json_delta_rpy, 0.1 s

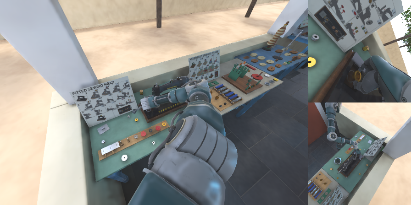R 440 -504 71, -16 -28 -95, 87 -50 0, 19, tips 15 23 124, 15 70 126, 6 44 67, -10 41 60, -22 40 54. Base. Head -57 50. Camera 95 -71 797, 35 -53 -77, -84 -55 0

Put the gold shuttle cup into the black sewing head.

{"arm": {"position": {"x": 0.1, "y": -0.7, "z": -1.5}, "rotation": {"roll": 0.2, "pitch": -0.2, "yaw": 0.0}, "grip": 0.04}}
